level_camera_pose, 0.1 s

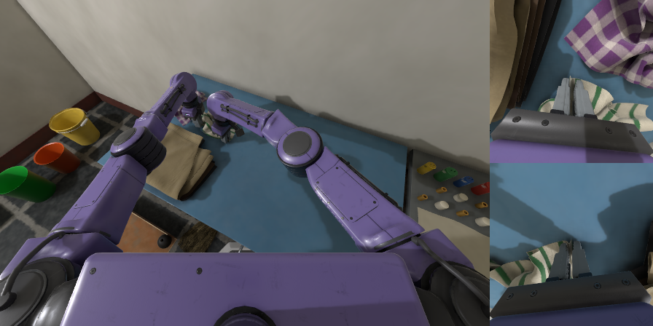R -84 622 484, -2 100 8, -54 6 -84, 11. L -213 622 575, 4 100 4, 22 -5 97, 11. Base. Head 0 60. Camera 1436, 0 87 50, 100 0 0
R479655371498600508446506416011 L447656394504600504522495597011 B500500500 E500500

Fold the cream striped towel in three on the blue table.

R479656372498600508446506416007 L447656394504600504522495597008
